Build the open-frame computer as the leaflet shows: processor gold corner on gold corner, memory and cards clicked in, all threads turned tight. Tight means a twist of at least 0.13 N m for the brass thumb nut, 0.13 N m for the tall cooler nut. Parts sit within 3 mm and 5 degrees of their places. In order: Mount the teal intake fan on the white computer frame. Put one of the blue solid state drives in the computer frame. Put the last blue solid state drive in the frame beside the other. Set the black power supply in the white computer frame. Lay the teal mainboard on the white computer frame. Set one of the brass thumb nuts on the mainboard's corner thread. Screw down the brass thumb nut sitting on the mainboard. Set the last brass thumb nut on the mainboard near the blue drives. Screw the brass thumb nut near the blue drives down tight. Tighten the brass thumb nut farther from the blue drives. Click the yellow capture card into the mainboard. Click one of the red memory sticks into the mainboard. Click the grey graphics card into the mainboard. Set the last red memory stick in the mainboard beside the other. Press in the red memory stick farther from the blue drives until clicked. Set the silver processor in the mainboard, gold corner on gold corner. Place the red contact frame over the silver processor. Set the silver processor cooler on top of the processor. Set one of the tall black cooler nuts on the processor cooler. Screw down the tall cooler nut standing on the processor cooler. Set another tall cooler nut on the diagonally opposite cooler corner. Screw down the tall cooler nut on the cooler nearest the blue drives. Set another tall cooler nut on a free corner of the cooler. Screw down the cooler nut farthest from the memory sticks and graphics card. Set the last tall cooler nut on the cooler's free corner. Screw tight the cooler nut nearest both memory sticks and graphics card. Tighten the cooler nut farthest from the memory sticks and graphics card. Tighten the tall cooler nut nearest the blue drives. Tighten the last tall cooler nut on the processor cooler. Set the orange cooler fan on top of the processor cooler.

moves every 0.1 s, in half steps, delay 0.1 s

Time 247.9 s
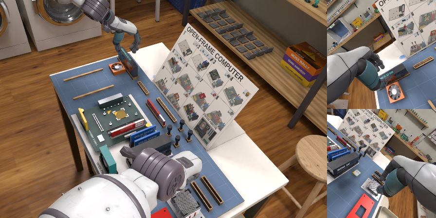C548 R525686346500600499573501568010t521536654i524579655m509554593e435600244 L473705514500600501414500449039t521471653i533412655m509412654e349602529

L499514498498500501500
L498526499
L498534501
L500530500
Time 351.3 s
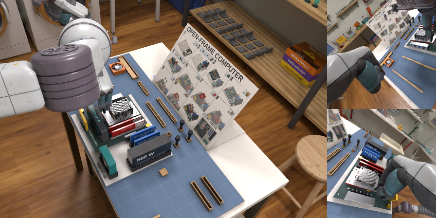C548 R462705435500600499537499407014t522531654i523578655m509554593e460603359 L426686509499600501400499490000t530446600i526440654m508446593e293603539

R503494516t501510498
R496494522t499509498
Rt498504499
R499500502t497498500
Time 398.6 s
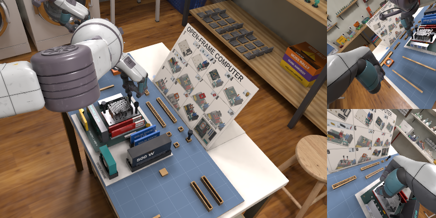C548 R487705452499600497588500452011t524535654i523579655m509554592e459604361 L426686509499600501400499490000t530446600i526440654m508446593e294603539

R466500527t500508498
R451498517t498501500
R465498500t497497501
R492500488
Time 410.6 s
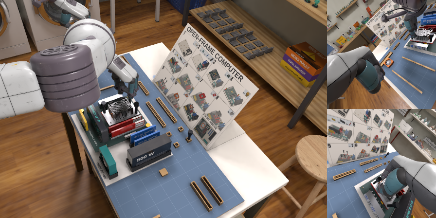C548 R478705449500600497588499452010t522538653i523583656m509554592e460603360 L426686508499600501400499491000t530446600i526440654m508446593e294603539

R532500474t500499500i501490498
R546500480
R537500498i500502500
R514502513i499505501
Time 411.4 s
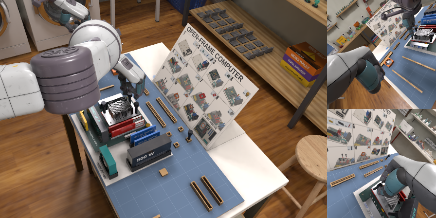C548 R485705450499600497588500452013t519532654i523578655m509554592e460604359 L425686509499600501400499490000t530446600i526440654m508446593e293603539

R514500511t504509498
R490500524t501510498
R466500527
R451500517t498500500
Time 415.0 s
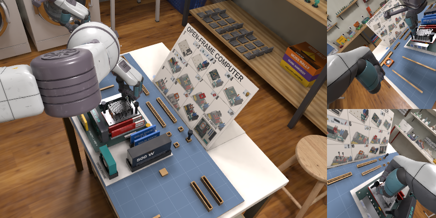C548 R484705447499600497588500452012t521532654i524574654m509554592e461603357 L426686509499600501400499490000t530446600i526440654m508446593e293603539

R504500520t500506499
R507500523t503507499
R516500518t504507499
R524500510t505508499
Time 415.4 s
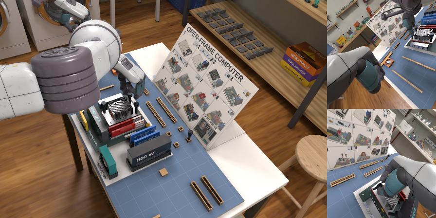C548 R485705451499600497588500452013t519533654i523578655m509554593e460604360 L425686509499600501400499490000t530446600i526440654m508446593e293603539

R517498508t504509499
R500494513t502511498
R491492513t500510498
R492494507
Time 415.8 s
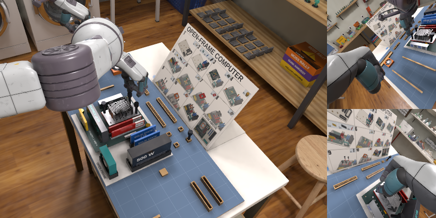C548 R486704453499600497588500452004t523541653i523578655m509554593e459604362 L426686509499600501400499491000t530446600i526440654m508446593e294603539

Rt498498500
R500500500t498495501
hold
R500492500t499493501i499504500
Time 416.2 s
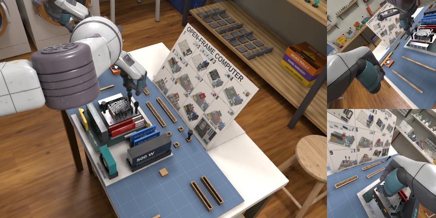C548 R486704453499600497588500452006t522539653i523578655m509554593e459604362 L426686509499600501400499491000t530446600i526440654m508446593e294603539

R500480500t500494500
R507460496i500504500
R517444487t500498500i500502500
R539448470
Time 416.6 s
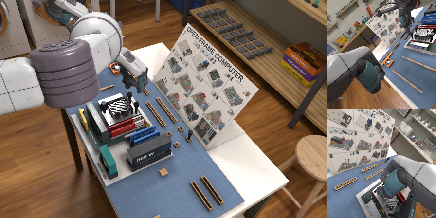C548 R487698453499600497588499452014t521533653i523582655m509554593e459602361 L426686509499600501400499490000t530446600i526440654m508446593e293603539

R565470452502500499500
R589494434
R605504424e513496436
R612508419
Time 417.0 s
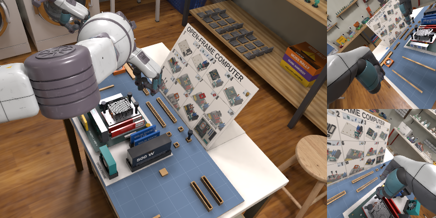C548 R505693440499600498588500452015t521533653i523583655m509554593e462597348 L426686509499600501400499491000t530446600i526440654m508446593e293603539

R610506420
R608508420501500498500
R608508420
R596510428
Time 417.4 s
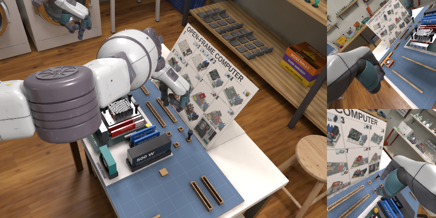C548 R529695423499600498588500452015t521533653i523583655m509554593e464600337 L426686509499600501400500490000t530446600i526440654m508446593e293603539

R577516442502500499500
R550532465
R527554484501500498500
R509560495
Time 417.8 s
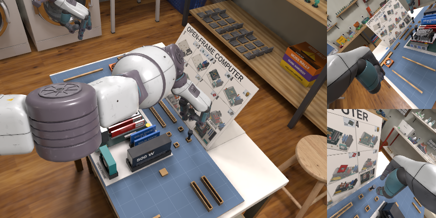C548 R541701415499600499588501452015t521533653i523583655m509554592e465605333 L426686509499600501400499490000t530446600i526440654m508446593e293603539

R500548500
R498524501
R498510501
hold
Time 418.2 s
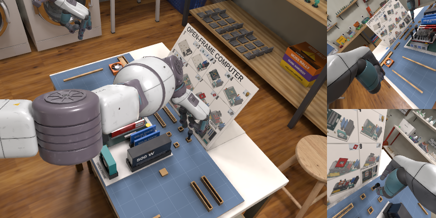C548 R541708415499600499588500452015t521533653i523583655m509554593e465609334 L426686509499600501400499490000t530446600i526440654m508446593e293603539

hold
hold
R500514500
R500526500
R500532500
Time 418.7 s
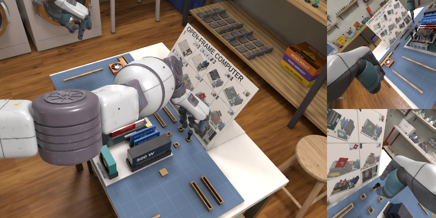C548 R541709415500600499588500452015t521533653i523583655m509554592e465610334 L426686509499600501400499490000t530446600i526440654m508446593e294603539

R501528502
R500518500
R500506500
hold
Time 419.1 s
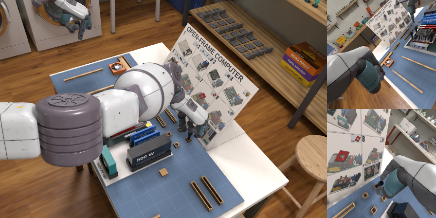C548 R541715415500600499588500452015t521533653i523583655m509554593e465613336 L426686509499600501400499490000t530446600i526440654m508446593e294603539

hold
Rt500503500i500499500
Rt500506500i500496500
hold
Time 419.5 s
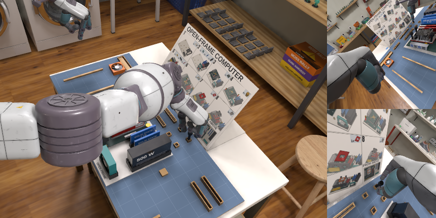C548 R541714415500600499588500452012t521535653i523582655m509554592e465613336 L426686509499600501400499490000t530446600i526440654m508446593e293603539

Rt500505500i500496500
Rt500504500i501496500
Rt500504500i501496500
Rt500504500i501496500
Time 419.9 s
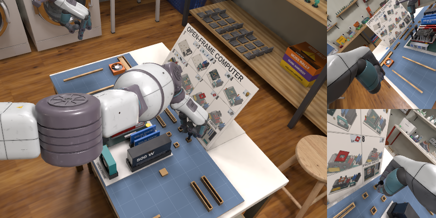C548 R541714415500600499588500452004t522541653i524577655m509554592e465613336 L426686509499600501400499490000t530446600i526440654m508446593e293603539

Rt500501500i500499500
Rt500504499i500496499m500500499
Rt501507498i501493498m500500496
Rt501509497i501491497
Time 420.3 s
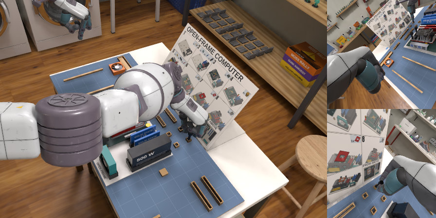C548 R541714415500600499588500452003t522542653i524576655m509554591e465613336 L426686509499600501400499490000t530446600i526440654m508446593e294603539

Rm500500496
Rt500509497i501491497m500500496
Rm500500496
Rm500500496
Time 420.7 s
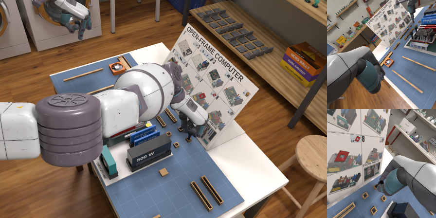C548 R541714415500600499588500452002t521542653i524575654m509554586e465613336 L426686509499600501400499490000t530446600i526440654m508446593e294603539

R500498500
R500488500t501509498m500500496e500488500
R500474500e499478496
R500448500m500500497
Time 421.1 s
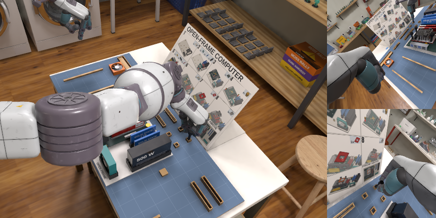C548 R541713415500600499588500452002t521542653i524575654m509554582e465612336 L426686509499600501400499490000t530446600i526440654m508446593e293603539

R496428501i501491498m500501498
R484418503
R464424506
R434444511500498500500
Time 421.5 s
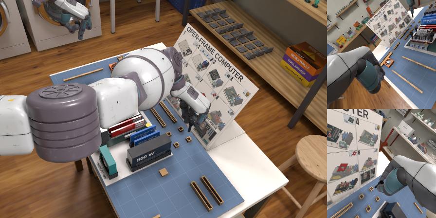C548 R537696415500600499588499452002t521543653i524576655m509555579e465601331 L426686509499600501400499491000t530446600i526440654m508446593e294603539

R404466515500496500500
R382484518501496502500
R375488520499496502500e495466489
R369490522499496502500
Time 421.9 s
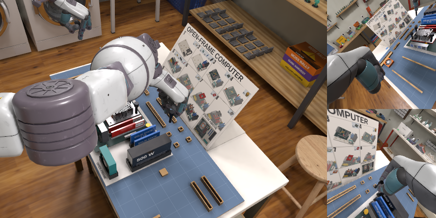C548 R515691418501600500589499454002t521543653i524576655m509555579e464594326 L426686509499600501400499490000t530446600i526440654m508446593e294603539

R369486522499496502500
R368490520499496502500
R371488521499496502500
R376492519499496502500
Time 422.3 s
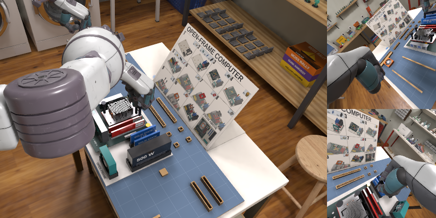C548 R491688422502600500590499457002t521543653i524576655m509555579e464590326 L426686509499600501400499491000t530446600i526440654m508446593e294602539

R389496518499496504500
R413514515e499500532
R441534511499498502500
R468558505
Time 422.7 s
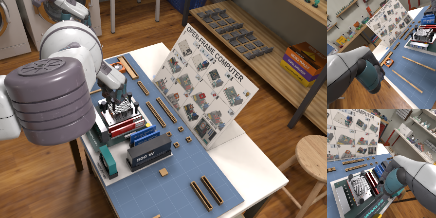C548 R469689425501600500591499459002t521543653i524576655m509555579e463589331 L425686509499600501400499491000t530446600i526440654m508446593e294603539

R490568501
R498560501
R500538500
R500516500500500500500
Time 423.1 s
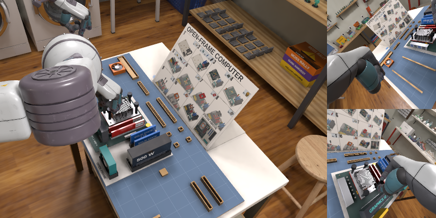C548 R467701425500600500591500459002t521543653i524576655m509555579e464596336 L426686509499600501400499490000t530446600i526440654m508446593e293603539

hold
hold
hold
Rt502509497m500501499
hold
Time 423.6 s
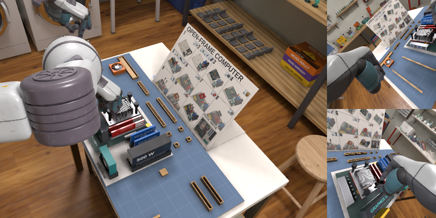C548 R467702425500600499591500459002t521543653i524576655m509555579e464597336 L426686509499600501400499490000t530446600i526440654m508446593e293603539

hold
R498502501499500496500
R498504501497498490500
R498504501
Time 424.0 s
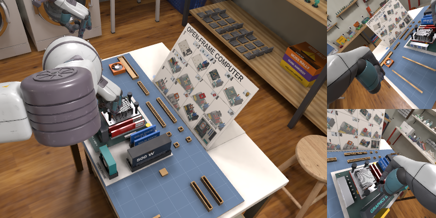C548 R467703425502600499591498460003t522543653i524576655m509556579e464597338 L426686509499600501400499490000t530446600i526440654m508446593e293603539

hold
hold
hold
hold
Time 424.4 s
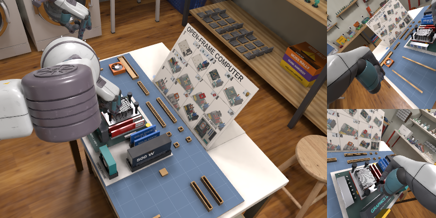C548 R467703425504600498592495460003t522543653i524576655m509556579e464597338 L426686509499600501400499491000t530446600i526440654m508446593e293603539

hold
R499506502498502499500
R499512502497502497500
R498516501497502497500
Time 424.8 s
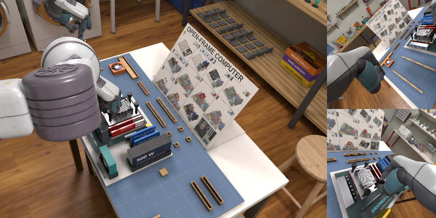C548 R466704425505600497591494460003t522543653i524576655m509556579e464598339 L426686509499600501400499490000t530446600i526440654m508446593e293603539

R501514498498506499500
R501508498499520498500
R502504499500536500500
R502504501500554500500
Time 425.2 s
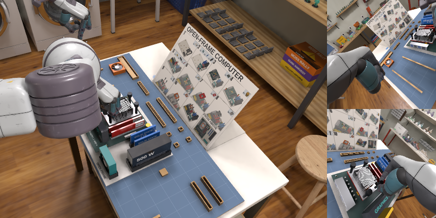C548 R467706425506600496585493447003t522542653i524575655m509556578e464601343 L425686509499600501400499490000t530446600i526440654m508446593e293603539

R501504502500564500500e495526541
R501504502498560501500e491504548
R501504502498548501500e490492545
R500498500498534501500
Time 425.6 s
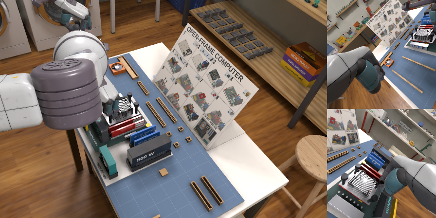C548 R467706425504600494559493420003t521543653i524575655m509556578e463603350 L426686509499600501400499491000t530446600i526440654m508446593e294603539

R500494500500520500500
hold
hold
hold
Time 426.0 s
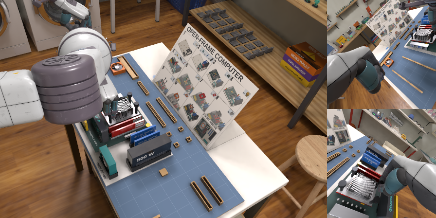C548 R467705425503600494549493413003t521542653i524576655m509556578e462603352 L426686509499600501400499491000t530446600i526440654m508446593e294603539

hold
R500500500
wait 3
Rt501507499i501492498
Rt501503499i501497499
Rt500499500i500501500
hold
Rt500499500
Rt500499500i500501500
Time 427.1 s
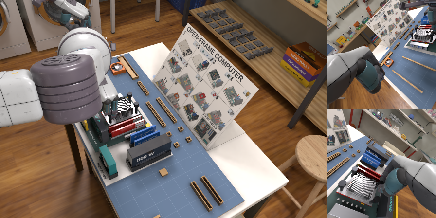C548 R467705425504600494549493413006t521540653i524578655m509556578e462603353 L426686509499600501400499490000t530446600i526440654m508446593e294603539

Rt500498500i499502500
hold
Rm500499502
Rt500499500m500501505
Rt500499500m500500506
R500498500502498501500m500499510
R502496499505496503500t500499500
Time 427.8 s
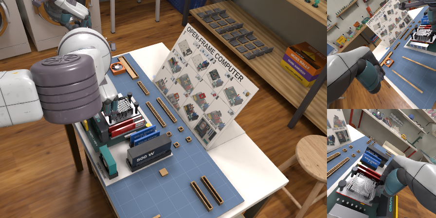C548 R467705425504600494549493413009t521538653i523579655m509556584e462603352 L426686509499600501400499490000t530446600i526440654m508446593e294603539

R503494497507496504500m499500504
R501496498508496506500m499500503
R509498510
R517500528m500500502
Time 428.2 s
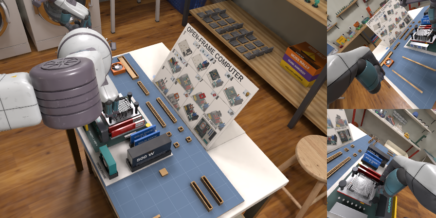C548 R467705425500600499552499414009t521538653i523579655m508555591e463603349 L426686509499600501400499491000t530446600i526440654m508446593e294603539

R507500529m500500502
R487500518
R483500499
R487500485i500498499
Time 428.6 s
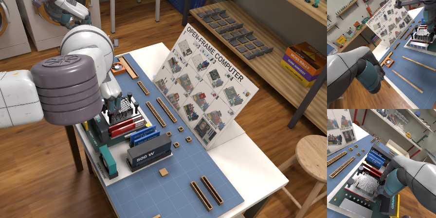C548 R467704430500600499552499414010t521538653i523581656m508555593e462603352 L426686509499600501400499490000t530446600i526440654m508446593e294603539

R484502480i500497499
R476500482
R473500493i500495499
R474500505i500493498
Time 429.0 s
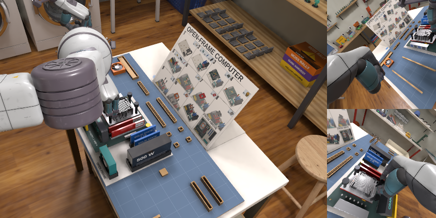C548 R465705426500600499552499415011t521538653i523583656m508555593e462603349 L426686508499600501400499491000t530446600i526440654m508446593e294603539

R485500492
R497500470i501490498
R519500459
R532500461i500499500
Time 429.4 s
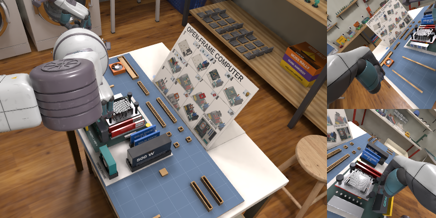C548 R462705424500600499552499414008t521538653i524577654m508555593e463603347 L425686509499600501400499490000t530446600i526440654m508446593e293603539

R525500486i499503501
R510500514
R512500526t504503500
R521500523t507502500i500501500
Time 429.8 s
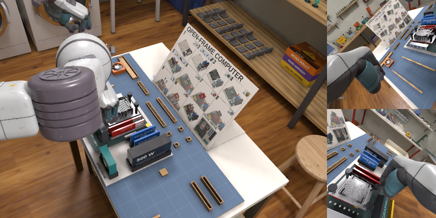C548 R467705420500600499552499415010t516536653i523577655m508555593e464603344 L426686508499600501400499490000t530446600i526440654m508446593e293603539

R529500506t508503500i500501500
R528500490t508506500
R517500501t505508499
R502500527t501510498e495498526
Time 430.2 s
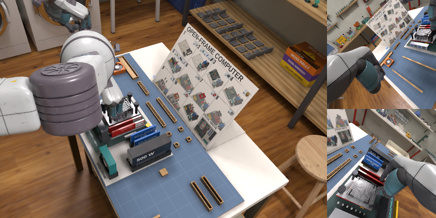C548 R471705423500600499552499414015t524531654i523578655m508555593e463603345 L426686509499600501400499490000t530446600i526440654m508446593e293603539

R479500542t499507498e492500544
R464500540t497500500
R467502516t496497500
R485500492t497496501
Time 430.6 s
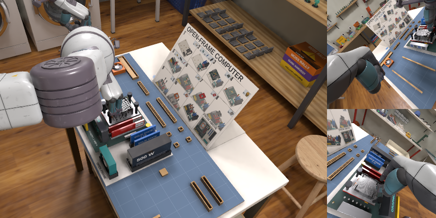C548 R468705429500600499552499414005t525541652i523579655m508555593e462603351 L426686509499600501400499491000t530446600i526440654m508446593e294603539

R486502481
R478502483i499495499
R473500493
R474500503i500493499
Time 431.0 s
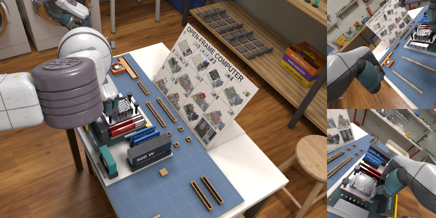C548 R465705426500600499552499414012t522537653i523583656m508555593e462603350 L426686508499600501400499491000t530446600i526440654m508446593e294603539

R485500492i500492499
R500500471i501490498
R521500458
R534500461i500500499
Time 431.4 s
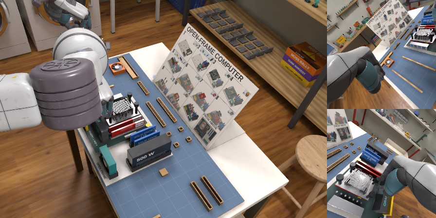C548 R463705423500600499552499414008t522537653i524575654m508555593e463602345 L425686509499600501400499490000t530446600i526440654m508446593e293603539

R525500486i499503501
R510500514i499504501
R511500524t504505499
R521500523t506504499
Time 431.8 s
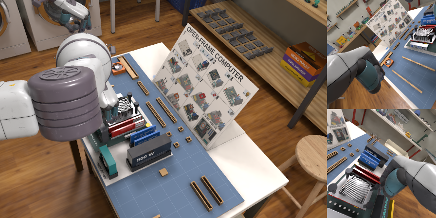C548 R467705421500600499552499415011t517535654i523578655m508555593e463603345 L425686508499600501400499490000t530446600i526440654m508446593e293603539

R529500506t506505499i500501500
R528500490t507507499
R517500501t504509499
R502500527t501511498
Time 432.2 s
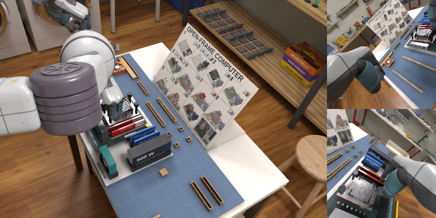C548 R472705423500600499552499414014t525532654i523579655m508555593e463603345 L426686509499600501400499490000t530446600i526440654m508446593e294603539

R480500539t499508499
R465500537t498500500
R469500515t497497501e495496520
R484500494t497496501
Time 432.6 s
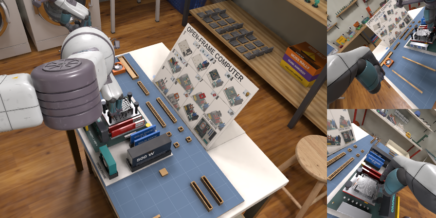C548 R468705429500600499552499414005t524542653i523579655m508555593e462604351 L426686509499600501400499491000t530446600i526440654m508446593e294603539

R484502482i499496499
R478502483i499495499
R476500495
R476498505i500493499
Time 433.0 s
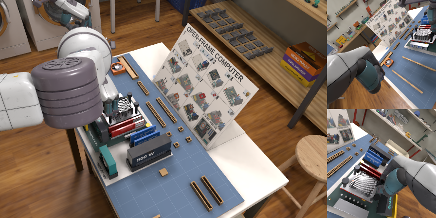C548 R465705426500600499552499415010t521538654i523583656m508555593e462603350 L426686508499600501400499491000t530446600i526440654m508446593e294603539

R485500492i501492498
R497502470i501490498
R519500457i501491498
R534500461i500499500
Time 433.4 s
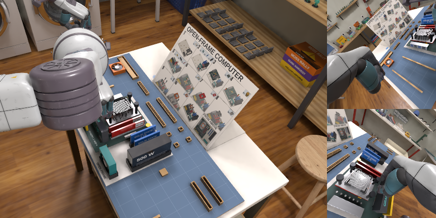C548 R463705423500600499552499414007t521538654i524576654m508555593e463602345 L425686509499600501400499490000t530446600i526440654m508446593e293603539

R527500486i499503501
R510500514i499504501
R510500526t505503499
R521500523i500502500
